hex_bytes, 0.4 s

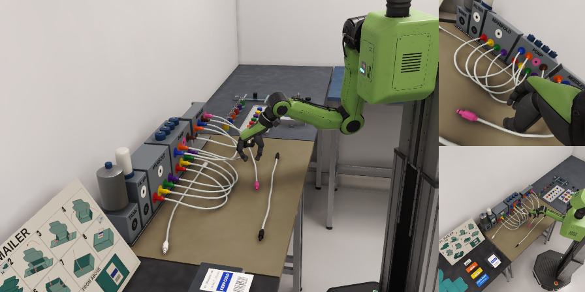R 70 780 1518, 2 100 -3, -98 3 20, 27, tips 15 26 124, 24 67 125, 6 67 125, -10 41 66. Base. Camera 1720, -3 43 90, 100 6 0

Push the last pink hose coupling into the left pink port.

94F6B387272681A5F6B9A800800800800800800800800800800800800800800800
